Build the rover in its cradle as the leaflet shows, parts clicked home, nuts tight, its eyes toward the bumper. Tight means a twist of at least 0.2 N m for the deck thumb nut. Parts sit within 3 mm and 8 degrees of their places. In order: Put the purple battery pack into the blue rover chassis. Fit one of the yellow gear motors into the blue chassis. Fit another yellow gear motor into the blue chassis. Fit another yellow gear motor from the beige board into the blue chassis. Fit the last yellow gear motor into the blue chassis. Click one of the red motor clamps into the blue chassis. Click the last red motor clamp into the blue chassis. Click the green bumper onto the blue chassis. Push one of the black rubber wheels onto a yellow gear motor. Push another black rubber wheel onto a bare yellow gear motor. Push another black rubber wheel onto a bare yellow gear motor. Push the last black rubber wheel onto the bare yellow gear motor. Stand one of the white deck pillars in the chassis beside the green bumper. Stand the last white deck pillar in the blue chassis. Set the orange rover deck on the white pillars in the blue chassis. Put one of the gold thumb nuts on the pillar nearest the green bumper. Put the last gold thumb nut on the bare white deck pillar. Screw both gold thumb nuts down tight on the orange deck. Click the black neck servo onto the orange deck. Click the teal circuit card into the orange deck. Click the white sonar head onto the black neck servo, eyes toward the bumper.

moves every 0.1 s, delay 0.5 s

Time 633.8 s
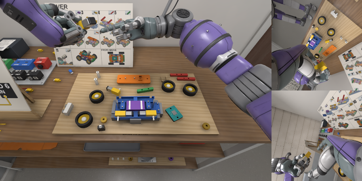C551 R487542340433480428427535558052t515501624i515592625m507544575r490541566e572557294 L470536328553527580474415546005t515467624i516439625m507455563r489458556e385515255 E500550

hold
hold
hold
R504496497505498498500
R507493494511497495500
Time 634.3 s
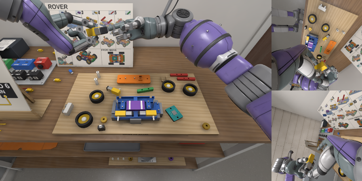C550 R487542340433480428427535558052t515501624i515592625m507544575r490541566e572557294 L476540330566520572486409538005t515467624i516439625m507455563r489458556e387516258 E500550

R509494493515496493500 L500500500
R508499493516495492500
R507506495517495492500
R505511496518495492500 L500500501499500500500
R504514496517495492500 L499495506496496499500
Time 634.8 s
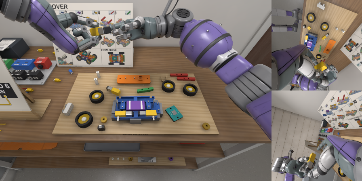C551 R488541339434485426426534559052t515501624i515592625m507544575r490541566e573554295 L477540331567520572486409538005t515467624i516439625m507455563r489458556e387516259 E500550

R504514496517495493500 L499491511492491498500
R504516495517494492500 L499491515489488497500
R504516496517495492500e506492500 L499496515488487496500
R503516496517495492500 L499503513487486496500
R503515496517495493500 L499510510487486496500
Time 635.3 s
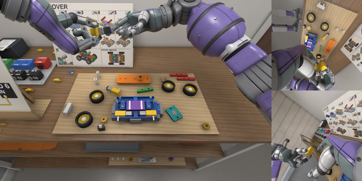C551 R492544336440514421426527562052t515501624i515592625m507544575r490541566e574550296 L477540331566520572486409538005t515467624i516439625m507455563r489458556e388516259 E500550

R503516495517495492500 L500516509487486497500
R503516495518495492500 L500519508487485497500e507498509
R503516495518495492500 L501521507487486496500e507497508
R503516494517495492500 L500521507487486496500
R503517494517495492500 L500521508487486496500
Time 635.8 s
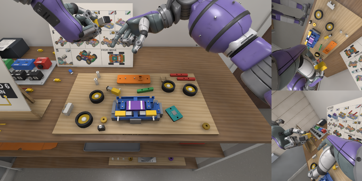C550 R495554334452548426423517561052t515501624i515592625m507544575r490541566e577547295 L476539338551533580470420552005t515467624i516439625m507455563r489458556e392513266 E500550

R503516494517495493500 L500521508487486496500
R503517494517495493500 L500522508488486496500
R504517494517495492500 L500522508488486497500
R504517494517495492500e511497495 L500521508487486497500
R504517493517495492500 L500521508487486496500
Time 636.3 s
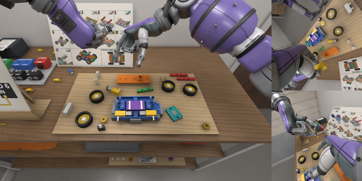C550 R497564332467575442419509558052t515501624i515592625m507544575r490541566e582546294 L475550342533549581451436559005t515467624i516439625m507455563r489458556e396512271 E500550

R504516493517495493500 L500521508487486496500
R504517493517495493500 L499521508487486496500e509505510
R505517492517495492500 L499521509487486496500e510503510
R505517492516495492500 L499521509488486496500
R504518494512496495500 L500521509488487496500t504474489r500499500
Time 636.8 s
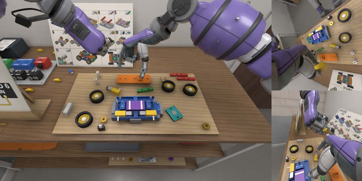C551 R499573330482591464415504553052t515501624i515592625m507544575r490541566e586546292 L474560346518564574434452557005t515467624i516439625m507455563r489458556e400514275 E500550

R502519496508498497500 L500522509488486496500
R501512498504499498500 L500521509487486497500
L499521509487486497500
L499522510487486496500
L499522510488486496500e512509509
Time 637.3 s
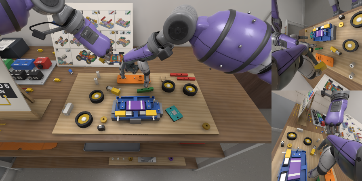C550 R502583327498600495411500545052t515501624i515592625m507544575r490541566e592547288 L474573350505581559416472546005t515467624i516439625m507455563r489458556e406518282 E500550

L498521510488486496500
L498520511488487496500
L498521512488487496500
L498521513488486497500
L498521512487486497500
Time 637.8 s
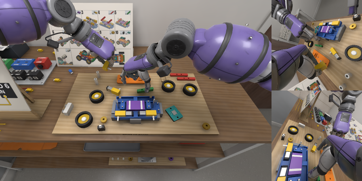C551 R503587326500600500410500544052t515501624i515592625m507544575r490541566e592548288 L473585355499592538405487528005t516467624i516439625m507455563r489457556e412523288 E500550

L498520512488487497500
L498522509491489497500
L499520506494493498500
L500513503
hold
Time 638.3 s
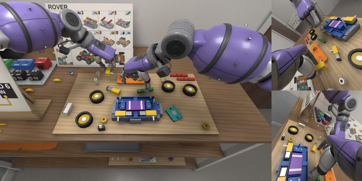C551 R503587326500600500410500544052t515501624i515592625m507544575r490541566e592548288 L472597360499599515400498505005t516467624i516439625m507455563r489457556e421532293 E500550

hold
L499500500
hold
hold
L502489498500496500500
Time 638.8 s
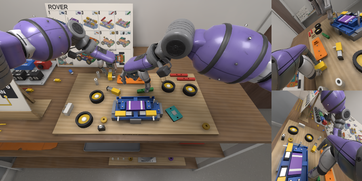C551 R503587326500600500410500544052t515501624i515592625m507544575r490541566e592548288 L472606363501600502400502492005t516467624i516439625m507455563r489457556e427539295 E500550

L504478496500492500500e483479495
L507474493500487500500e479472493
L509480490500483500500
L507483488500480500500
L502486487500480499500
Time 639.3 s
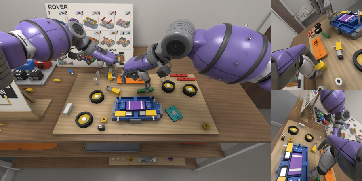C551 R503587326500600500410500544052t515501624i515592625m507544575r490541566e592548288 L472605363501600503401501490005t516467624i516439625m507455563r489457556e426538295 E500550

L495490487500480499500
L489493486500480499500
L485495485500480500500e483478484
L482497484499480500500e484479483
L481498485499480500500e486482484
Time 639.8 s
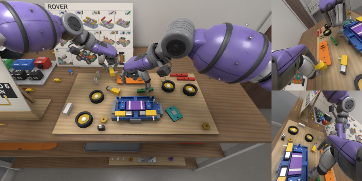C550 R503587326500600500410500544052t515501624i515592625m507544575r490541566e592548288 L475594358500600503408501461005t516467624i516439625m507455563r489457556e415524290 E500550

L481498486500480500500e485486483
L482500487500480500500e483498484
L481502487499480500500e480507483
L480504489500479500500e479518484
L479507491500479500500e480524485
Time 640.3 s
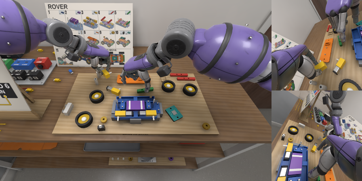C551 R503587326500600500410500544052t515501624i515592625m507544575r490541566e592548288 L467592350499600503428501431005t516467624i516439625m507455563r489457556e406512281 E500550

L479510494500480500500e484524488
L480512495500480501500e489517491
L480513495500480501500e493511494
L480513494500480500500e495508496
L480512494500480500500
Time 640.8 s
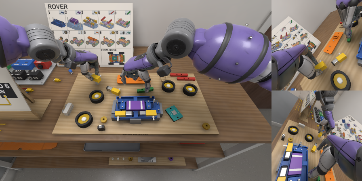C551 R503587326500600500410500544052t515501624i515592625m507544575r490541566e592548288 L458593344498600503454502411005t516467624i516439625m507455563r489457556e398514274 E500550

L481513494500481500500
L485516496500485500500
L490517497500490501500
L495511499
hold
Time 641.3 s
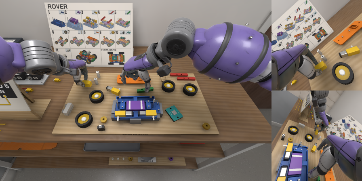C551 R503587326500600500410500544052t515501624i515592625m507544575r490541566e592548288 L446599340497600501492501400005t516467624i516439625m507455563r489457556e392523269 E500550

L500500500500500500500
hold
hold
L501501500
L501503500
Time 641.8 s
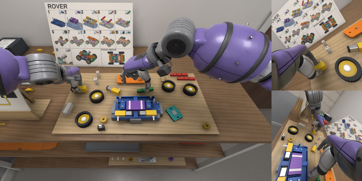C550 R503586326500600500410500544052t515501624i515592625m507544575r490541566e592548288 L441605339497600501508501400005t516467624i516439625m507455563r489457556e392527269 E500550

L501504500
L500503500499501500500
L500502500
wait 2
R500494503495502503500 Lt501480493i503520492
R500488505489503505500 Lt500493498i501507498
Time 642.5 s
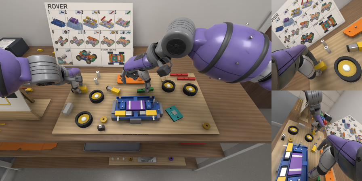C551 R503587326500600500410500544052t515501624i515592625m507544575r490541566e592548288 L442606339497600501508501400005t516467624i516439625m507455563r489457556e392527269 E500550

R500484507485504506500 Lt500501500i500499500
R500483508484505507500e495494504 L500500500t500501500i500499500
R500482508483505508500e494494504 Lt500501500i500498500
R500481508483505508500 L500499500t500502500i500498500
R500482507483505508500 L500498500t500506500i500495500m500500502r500501501
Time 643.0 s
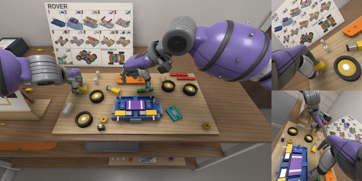C550 R503585327498600495411500545052t515501624i515592625m507544575r490541566e592548288 L442607339497600500507500400005t516467624i515439625m507455563r489457556e392527269 E500550

R500482506483505508500 L500497500m500499504r500501505
R501483506484505507500 L500494500i500497500m500502507r501503507
R501483506483505507500 L500491500500500499500m499502508r501502507
R500482505483505508500 L500489500500499498500m500503505r500501505
R500483505483505508500 L500489500500499498500t500501500i500499500m500501503r500500503
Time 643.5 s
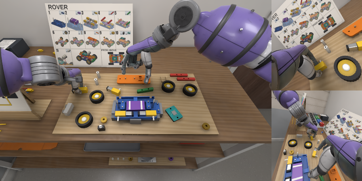C550 R502576330483593467415503552052t515501624i515592625m507544575r490541566e589546290 L442607339497600500507500400010t516470624i515435625m507455563r489457556e392527269 E500550

R501483505484505507500 L500490500500499498500m500500502r500500502
R501483505483505507500 L500492500
R501483506483505508500 L500495501
R500485505483504508500 Lm500499501
R500484505483504507500
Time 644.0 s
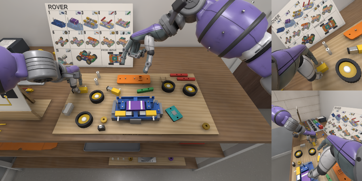C551 R502565332466573441419509558052t515501624i515592625m507544575r490541566e585547292 L442603339499600500508500400015t516475624i516431625m507458572r490460565e391526268 E500550

R500484504483505507500e497499502
R500484504484505507500
R501483504483505508500
R500484504483505508500
R500484504483505508500
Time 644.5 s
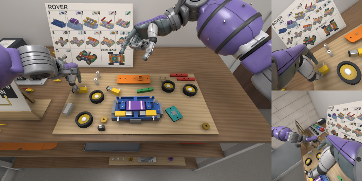C551 R501555334452547426423517561052t515501624i515592625m507544575r490541566e581548294 L442600339500600500509500400017t515475624i516430625m506457574r490460566e391525267 E500550

R500484504483505507500
R500485504483505507500
R499488504483505508500
R499492505484505508500
R499498507486504506500
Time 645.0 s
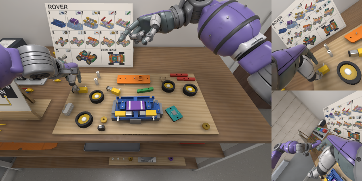C551 R501546336441516421425526561052t515501624i515592625m507544575r490541566e580549294 L442600339500600500509500400017t515475624i516430625m506457574r490460566e391525267 E500550

R498504508489503505500
R498504505493502503500
R499502501
hold
hold
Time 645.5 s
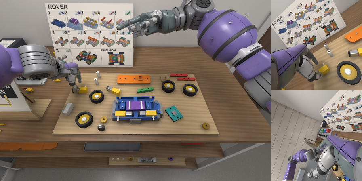C550 R500539338434486426427534559052t515501624i515592625m507544575r490541566e580554293 L442600339500600500509500400017t515475624i516430625m506457574r490460566e391525267 E500550

L499508500
L499515500500499500500t500498500i500502500
L500517500t500496500i500504500
L500514500
L500509500t499496500i499505500
Lt500497500i500505500
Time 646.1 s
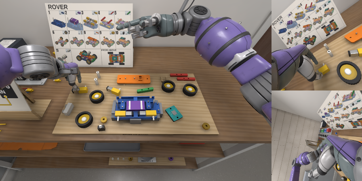C550 R500540340433480428427535558052t515501624i515592625m507544575r490541566e579555292 L442600339500600500509500400017t515475624i516430625m506457574r490460566e391525267 E500550

Lt500497500i500505500
Lt500497500i501505500
Lt500499500i500501500
Lt501491498i502510497m500500499r500500499
R498500501 L500499499t502481493i503520492m500500497r500500497
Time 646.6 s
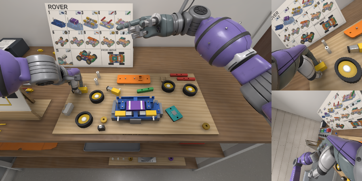C551 R500540340433480428427535558052t515501624i515592625m507544575r490541566e579555292 L442607339500600500510500400010t515471624i515435625m506457574r490460566e392529269 E500550

R486502503 L501490499500503501500t503473489i505527488e500492499
R473504504 L503481499499507503500m500500497r500500497
R469505501 L505479499499512505500t502474490i505527488m500500497r500500497
R474507497 L508484498499516507500m500500497
R486504496 L509485497499518508500m500500497r500500497
